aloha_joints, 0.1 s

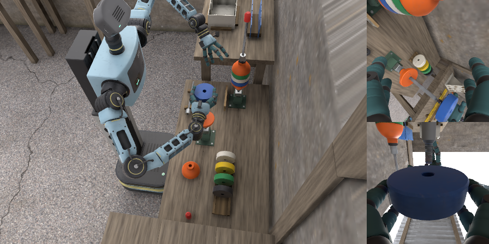R joints 40 54 -61 110 -26 38 -6, 425 -7 1041, 5 100 0, -100 5 -1, 99, tips 19 -57 131, 19 58 131, -19 48 133, -19 -47 133. L joints 1 106 -16 129 -69 22 -13, 460 242 1012, 52 -52 -67, 59 -35 73, 112, tips 19 66 131, 19 -66 131, -19 -66 131, -19 66 131. Torso joints 714. Base. Camera 556 -884 2125, -16 53 -83, 98 16 -8
[0.013, 1.853, -0.277, 2.255, -1.199, 0.378, -0.227, 1.00, 0.019, 0.066, 0.131, 0.019, -0.066, 0.131, -0.019, -0.066, 0.131, -0.019, 0.066, 0.131, 0.698, 0.936, -1.059, 1.918, -0.449, 0.662, -0.104, 0.89, 0.019, -0.057, 0.131, 0.019, 0.058, 0.131, -0.019, 0.048, 0.133, -0.019, -0.047, 0.133, 0.714, 0.000, 0.000, 0.000]

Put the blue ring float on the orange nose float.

[0.012, 1.853, -0.277, 2.255, -1.199, 0.378, -0.227, 1.00, 0.019, 0.066, 0.131, 0.019, -0.066, 0.131, -0.019, -0.065, 0.131, -0.019, 0.066, 0.131, 0.682, 0.929, -1.056, 1.907, -0.446, 0.668, -0.124, 0.75, 0.019, -0.055, 0.132, 0.019, 0.054, 0.132, -0.019, 0.054, 0.132, -0.019, -0.054, 0.132, 0.714, 0.000, 0.000, 0.000]
